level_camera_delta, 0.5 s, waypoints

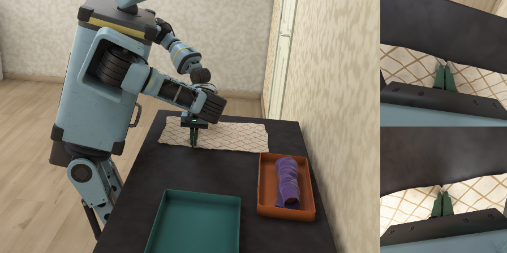R 57 814 1733, 0 100 0, -100 0 9, 2. L 79 813 1976, 0 100 -1, 100 0 -10, 2. Base. Camera 827, 2 39 92, 100 -5 0

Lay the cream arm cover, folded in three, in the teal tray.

R516430499499500490501 L516430498499500490501 B500500500
